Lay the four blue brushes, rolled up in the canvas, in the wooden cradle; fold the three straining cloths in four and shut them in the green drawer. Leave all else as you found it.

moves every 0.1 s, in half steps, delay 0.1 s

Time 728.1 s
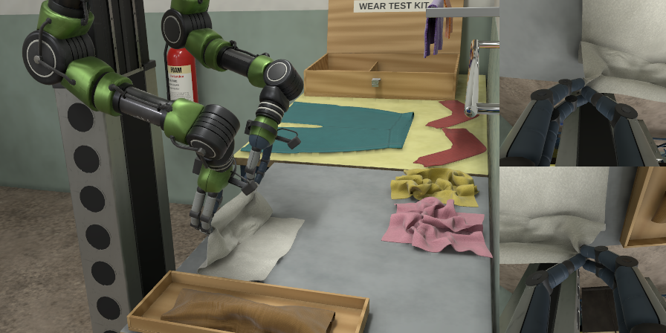C520 R473629528472596510467500406000t500495641i512506644m488506644e410543540 L497626582472596509467499405000t500506645i512494647m488503645e459547651

R542532486507500519500 L547538484507500519500
R538532487507500519500 L545540484507500519500
R536534488506500517500 L543540485507500519500
R532534489505500515500 L538540487506500517500
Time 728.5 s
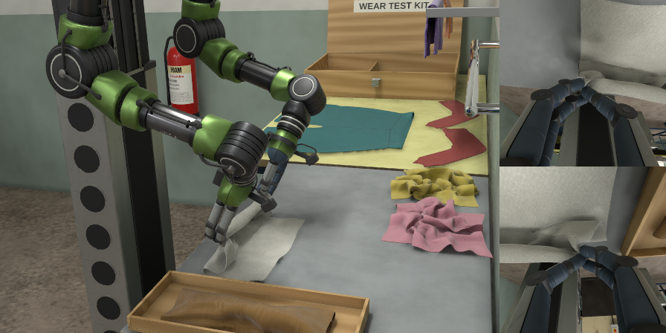C520 R479634526462591513467500406000t500495641i512506644m488506644e422549534 L504632580462592513467500405000t500507645i512494647m488503645e468551640

R526530491505500513500 L532538489505500513500
R521524493504500511500 L523530492503500509500
R513518495 L517524494502500506500
R508510497501500504500 L508514499501500504500
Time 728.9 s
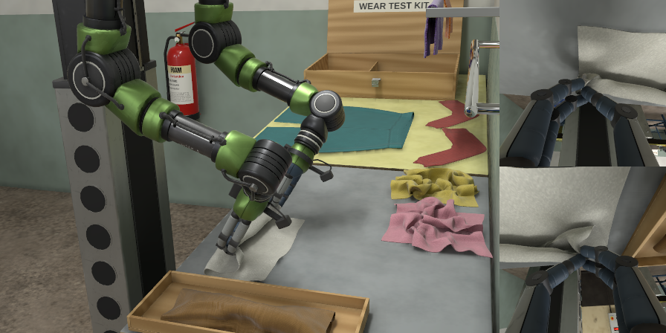C520 R484639525454587516467500406000t500495641i512505644m488506644e432552529 L510638578455588515467500405000t500507645i512494647m488503645e478553631

L504506501
hold
hold
hold
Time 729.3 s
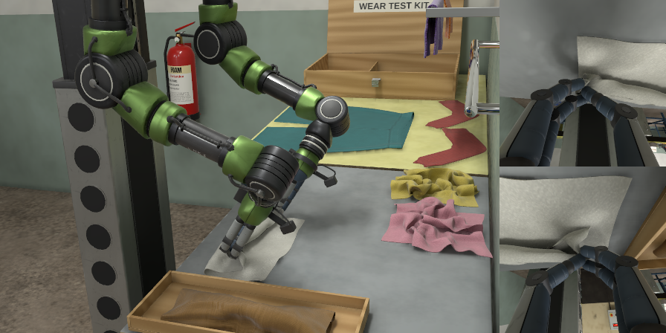C520 R485640524453586516467500406000t500495641i512505644m488506644e435552528 L511640577453587516467500405000t500507645i512494647m488503645e480553630

hold
hold
R496500501
hold
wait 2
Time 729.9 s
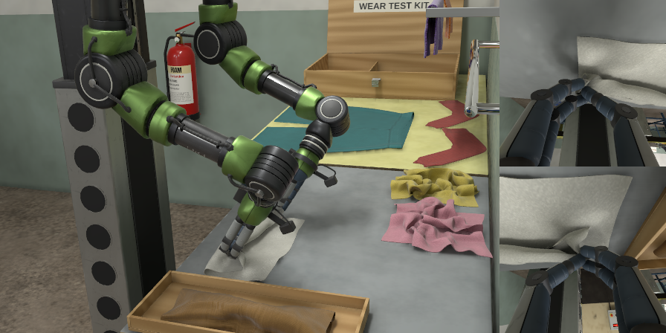C520 R485640524453587516467500406000t500495641i512505644m488506644e435552528 L511640577453587516467500405000t500507645i512494647m488503645e480553630

R496490501500496494500 L492488503498504494500
R492478503498492488500 L489476504494508489500
R489464504497486480500 L481460507490514482500
R485452505497484473500 L475448509486518479500
R483446506498480469500 L472440510485520476500
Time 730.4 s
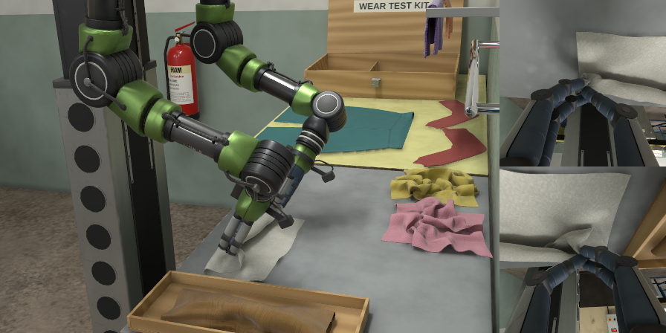C520 R484638524457589514470501405000t500495641i512505644m488506645e431551530 L510637577457589515464499407000t500507645i512494647m488503645e477553632

R483442506497480467500 L472436510484520474500
R483442506497478467500 L472436510482520472500
R483444506495480468500 L472436512482522472500
R481444507495478468500 L472436512484522472500
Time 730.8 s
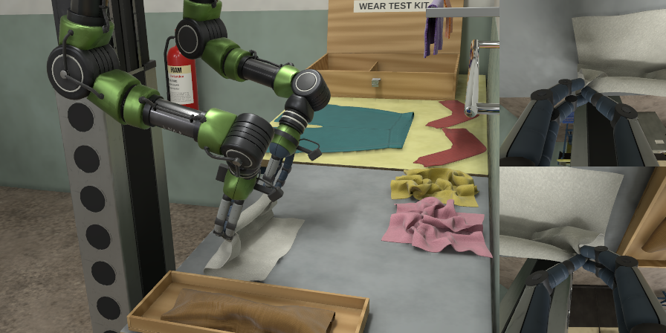C520 R482629525471595509481504402000t500495641i512506644m488506645e420548535 L506628579472595511454497411000t500506645i512494647m488503645e467551641

R480446509495476468500 L472438510484524472500
R478446510493474468500 L470438511486526471500
R474448509491470469500i500489495 L468440511488530472500
R472448510489468470500m500488494 L466440512490532472500
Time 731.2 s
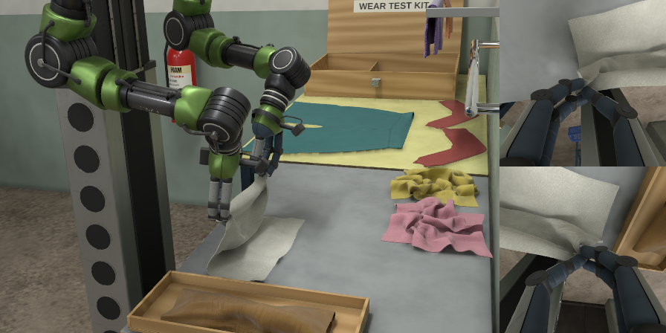C520 R480621526488599504495503400000t500495641i512505644m488506645e409543540 L502618580489599505442498418000t500506645i512494647m488503645e459547652

R472448510488468470500 L466442512489532470500
R470450511488468470500 L466442512489532470500
R468454511488466472500t500513494 L466446512491534469500
R466466512490464476500 L462458513493536475500
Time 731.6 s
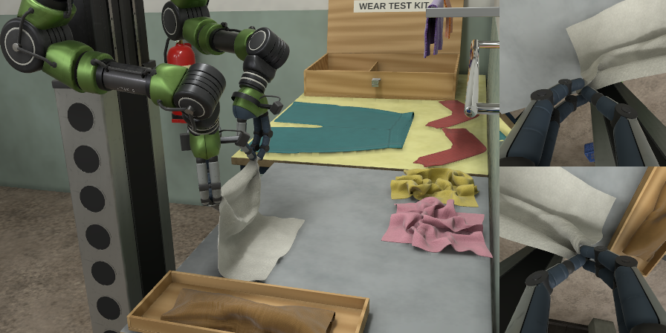C520 R475612528505600497512496401000t500495641i512505644m488506645e397536543 L497609582506600500429504429000t500506645i512494647m488503645e457542664

R462480513491462480500 L460474514495538479500
R458502513492460490500m500487494 L457498515500540487500
R456520513493460498500 L455518516504542494500
R454536514494460506500i500488495 L455534516507540502500
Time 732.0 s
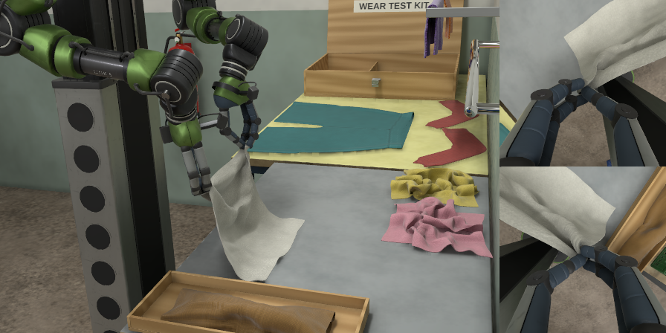C520 R470608530518598494531489405000t500496641i512505644m488506645e388528545 L491603584518598494417512445000t500506645i512494647m488503645e463537676

R456544513494462508500 L457544515508538506500
R460548512498464511500 L458548514509534507500
R462550511500468513500t500513493 L460550514510532509500
R468548511500474513500m500486494 L464548512508526510500
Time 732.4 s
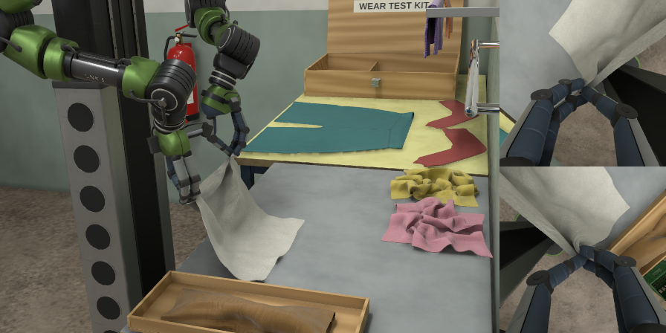C520 R463614532516599495550487415000t500496641i512505645m488506645e384527535 L484609587516599494407513464000t500506645i512494647m488503645e470537678

R472542510502478512500 L470542511506522511500
R477534508501482510500i500489494 L475534509505518509500
R483526506501486508500t500513493 L481526507505514507500
hold
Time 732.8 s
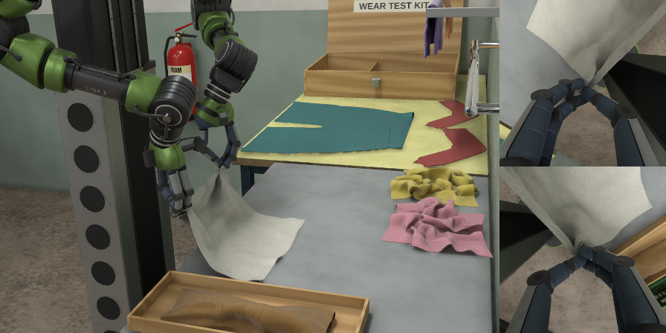C520 R458621534510599497562492422000t500496641i512502644m488505645e385529528 L479616588510599496403509477000t500507645i512494647m488503645e473539676

hold
R498502501
hold
hold
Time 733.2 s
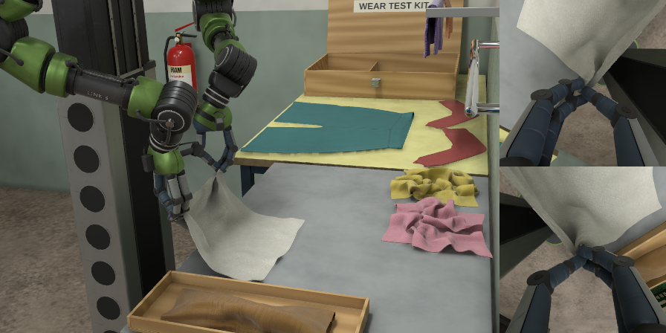C520 R456623534508600497565493424000t500496641i512502644m488505645e386530524 L477618589508600497402508481000t500507645i512494647m488503645e474539675

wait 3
L502502499
R502500499
hold
hold
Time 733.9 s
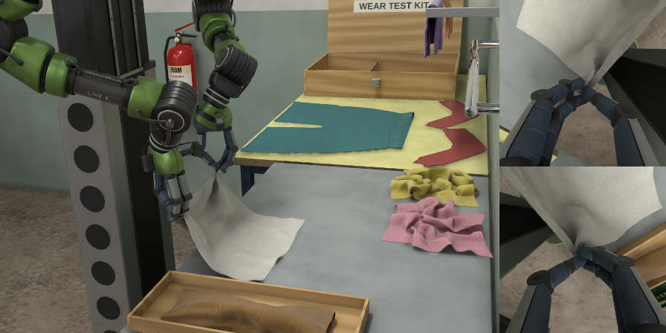C520 R456623534508600497565493424000t500496641i512502644m488505645e386530524 L478619589508600497402508481000t500507645i512494647m488503645e474539675

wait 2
R509498495499498498500 L509496497500502500500
R518492492499496496500 L521492493499504498500
R533488486498494494500 L534486488500508494500
R543484485495492493500 L545482484499510492500
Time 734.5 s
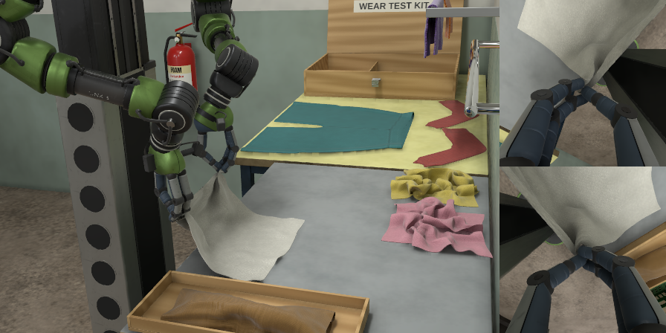C520 R457623534509600497566492425000t500496641i512502644m488505645e386530525 L479618589508600497402508482000t500507645i512494647m488503645e473540674

R551482482495490491500 L553482482499512492500
R553484482495488491500m500486493 L557484480499512492500
R552488480495486493500 L558490478499512492500
R554496479495486493500 L558496478499512492500
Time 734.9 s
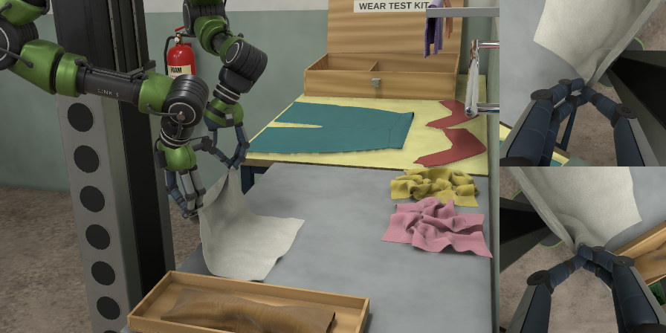C520 R465621532513599496569488428000t500496641i512502644m488505645e389533527 L486616586512599496401512487000t500506645i512494647m488503645e468542670

R555502481496486495500 L557504480502514493500
R553508482496486495500 L557510480502516493500
R551512482495484498500 L555516481502516493500
R548516481495484498500 L555522481502516495500
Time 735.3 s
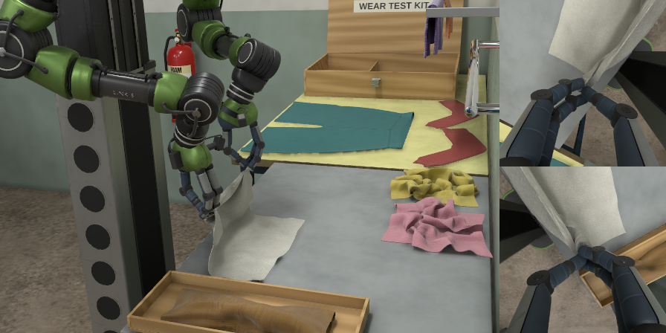C520 R473620528517598495574484434000t500496641i512502644m488505645e395537528 L495616583516599495401515495000t500506645i512494647m488503645e466545662

R549522483496486501500 L553526482502514499500
R545526484499486504500 L551530482503514503500
R543530485501488508500 L549534483504512505500
R542532486501488508500 L547538484505512507500
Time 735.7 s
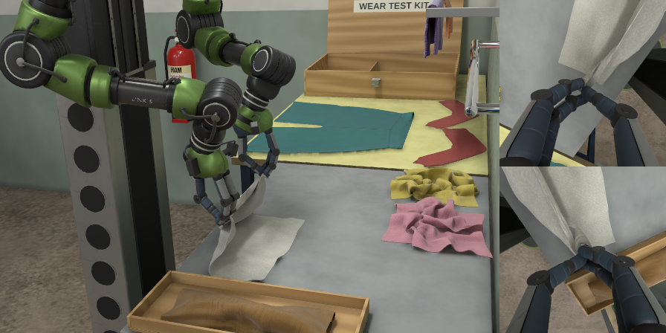C520 R481624526517598494579483441000t500497641i512502644m488505645e403542528 L504620580516598494401517503000t500506645i512494647m488503645e467548654

R540534486501488510500 L545542484505512509500
R538536487501488510500 L542544487506512511500
R536538488502488512500 L538546487506512511500
R532540489503490514500 L534548488506510513500
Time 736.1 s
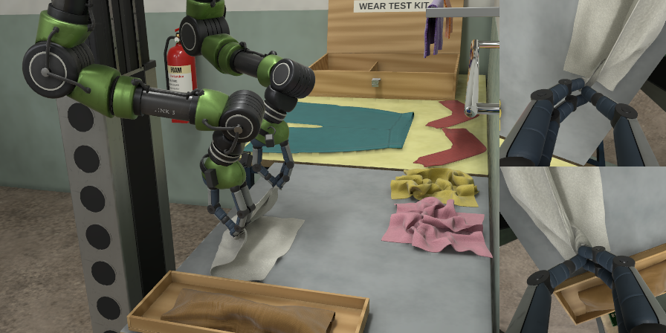C520 R487629524512599496583488446000t500497641i512502644m488505645e413547528 L511626577512599496401512510000t500506645i512494647m488503645e470551644

R528540490505492515500 L528548490506506513500
R523536492505494515500 L523544494506506513500
R517528494504496511500 L518536496506504511500
R511520496503496509500 L511526496503504509500
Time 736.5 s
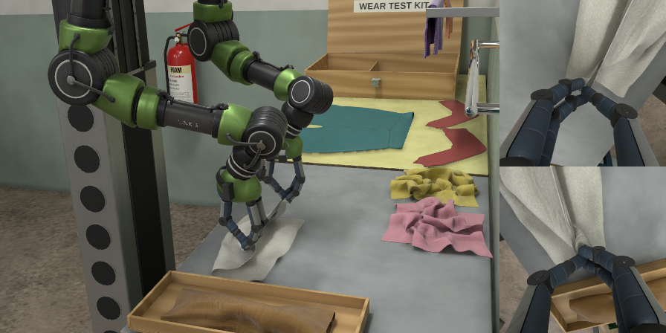C520 R492635522505600499587495450000t500497641i512502644m488505645e424550526 L516634575504600499401504515000t500506645i512494647m488503645e476552635

R506512498 L506516498
hold
hold
hold
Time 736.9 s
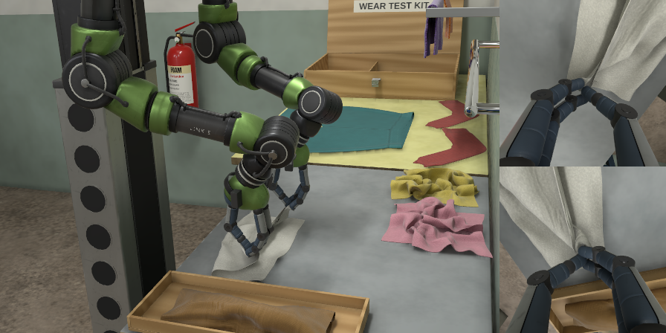C520 R494638521501600500587500452000t500497641i512502644m488505645e429551526 L517637575500600500401500516000t500506645i512494647m488503645e480553632

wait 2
L499500503
hold
L497500503
hold
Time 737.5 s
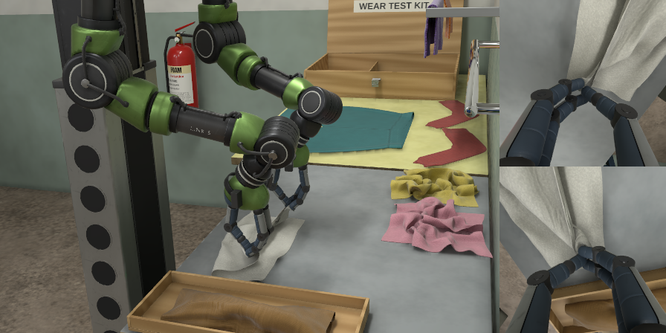C520 R494638521501600500587500452000t500497641i512502644m488505645e429551526 L517638575500600500401500516000t500506645i512494647m488503645e480553632

hold
hold
hold
R500484500499508496500 L498484501499492496500
R501466497497516492500 L499466503495484493500
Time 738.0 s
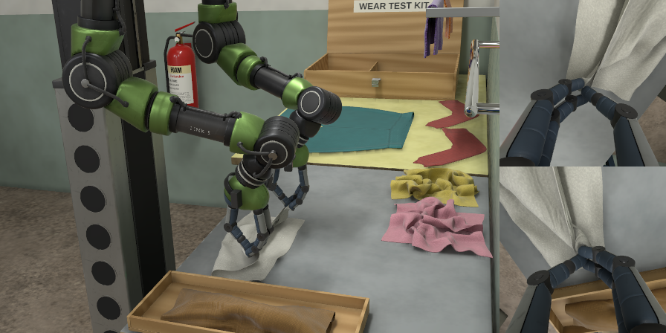C520 R494638521501600500587500452000t500497641i512502644m488505645e429551526 L517638575500600500401500516000t500506645i512494647m488503645e479553632

R505442496498528488500 L499442503494472487500
R508426497499536484500 L497426503490464484500
R509414497497542480500 L497416503490458482500
R511410496497544478500 L497412503488456483500
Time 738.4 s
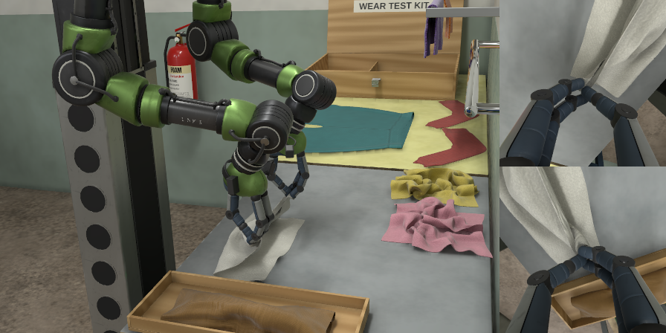C520 R495629521507600499579494439000t500497641i512502644m488505645e425550527 L517629575507600497400507501000t500506645i512494647m488503645e475552637

R511408496497544478500 L500412500488456483500
R513408495497544480500 L502412499488456483500
R515410495499542479500 L506412498486458484500
R515410495502540480500 L508410497484462484500
